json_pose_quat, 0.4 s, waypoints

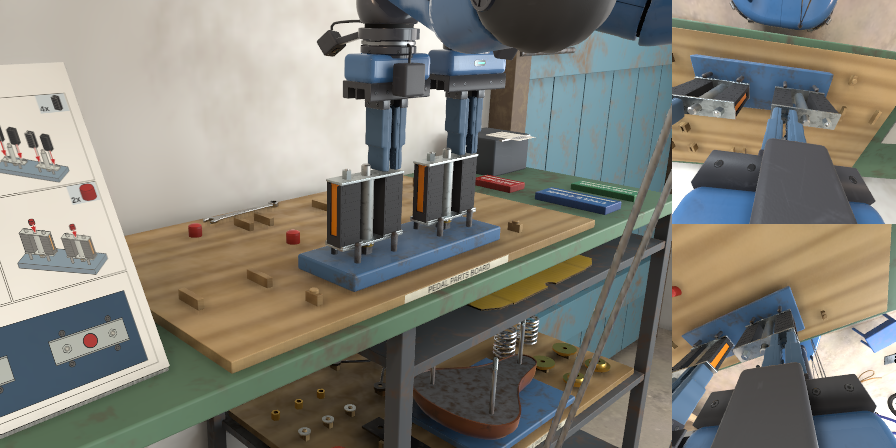R 415 -105 143, 0 0 -100, -21 -98 0, 9. L 415 45 144, 0 1 -100, 6 100 1, 9. Base. Camera -136 627 311, 70 -64 -30, -67 -74 1
{"right": {"position": [0.415, -0.105, 0.143], "rotation": [0.000, -0.994, 0.107, 0.001], "gripper": 0.009}, "left": {"position": [0.415, 0.045, 0.144], "rotation": [0.001, 0.030, 1.000, 0.003], "gripper": 0.009}, "base": [0.000, 0.000, 0.000]}

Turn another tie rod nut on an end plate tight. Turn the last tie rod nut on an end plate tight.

{"right": {"position": [0.415, -0.105, 0.144], "rotation": [0.000, -0.999, 0.045, 0.001], "gripper": 0.024}, "left": {"position": [0.414, 0.044, 0.144], "rotation": [-0.001, -0.032, 0.999, 0.003], "gripper": 0.020}}
